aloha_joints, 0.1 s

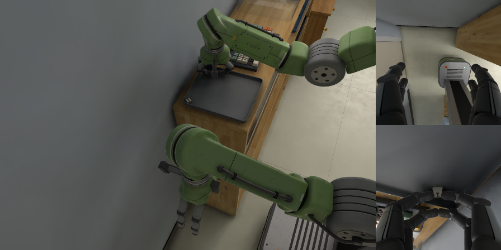R joints -5 13 22 74 117 128 112, 573 -225 17, 12 -29 -95, 92 40 0, 12, tips 18 -14 131, 18 13 132, -18 6 130, -18 -7 131. L joints 7 -32 71 74 118 150 -159, 419 242 63, 0 0 -100, 0 -100 0, 126, tips 18 74 147, 18 -74 147, -18 -74 147, -18 74 147. Torso joints 760. Base. Camera 284 452 749, 31 -48 -82, -90 -43 -9
[0.131, -0.553, 1.237, 1.299, 2.059, 2.621, -2.784, 1.00, 0.018, 0.074, 0.147, 0.018, -0.074, 0.147, -0.018, -0.074, 0.147, -0.018, 0.074, 0.147, -0.094, 0.222, 0.379, 1.294, 2.037, 2.234, 1.949, 0.09, 0.018, -0.014, 0.131, 0.018, 0.013, 0.132, -0.018, 0.006, 0.130, -0.018, -0.007, 0.131, 0.760, 0.000, 0.000, 0.000]

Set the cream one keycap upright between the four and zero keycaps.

[0.131, -0.554, 1.237, 1.300, 2.059, 2.621, -2.784, 1.00, 0.018, 0.074, 0.147, 0.018, -0.074, 0.147, -0.018, -0.074, 0.147, -0.018, 0.074, 0.147, -0.090, 0.190, 0.417, 1.327, 2.049, 2.234, 1.813, 0.00, 0.018, -0.012, 0.130, 0.018, 0.008, 0.129, -0.018, 0.003, 0.129, -0.018, -0.004, 0.129, 0.760, 0.000, 0.000, 0.000]
